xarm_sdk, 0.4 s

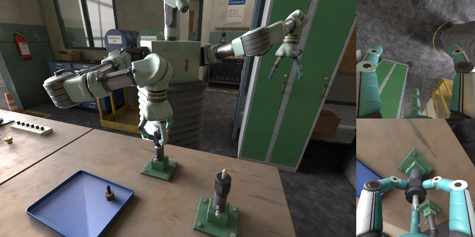R 421 -243 130, 0 0 -100, 56 83 0, 32, tips 0 -24 132, 21 12 132, -21 12 132. L 374 451 290, 0 0 -100, 0 -100 0, 142, tips 0 82 147, 71 -41 147, -71 -41 147. Base. Camera 893 -427 450, -79 44 -43, 48 88 1
right.set_servo_cartesian([420.9, -242.7, 130.0, -180.0, -0.2, 145.8])
right.set_gripper_position(193)
right.move_thumb(0.0, -23.8, 131.8)
right.move_index(20.9, 12.1, 132.2)
right.move_middle(-21.0, 12.3, 132.1)
left.set_servo_cartesian([373.6, 451.4, 289.6, -179.9, 0.0, 0.0])
left.set_gripper_position(850)
left.move_thumb(0.0, 82.0, 146.6)
left.move_index(71.1, -41.1, 146.5)
left.move_middle(-71.1, -41.0, 146.5)
base.move(0.0, 0.0, 0.0)

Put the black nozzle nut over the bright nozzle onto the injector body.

right.set_servo_cartesian([421.2, -242.6, 129.5, -179.9, -0.2, 144.0])
right.set_gripper_position(264)
right.move_thumb(0.0, -31.5, 131.9)
right.move_index(27.0, 15.9, 132.4)
right.move_middle(-25.6, 14.6, 132.1)
left.set_servo_cartesian([373.9, 451.5, 289.5, -179.9, 0.0, 0.0])
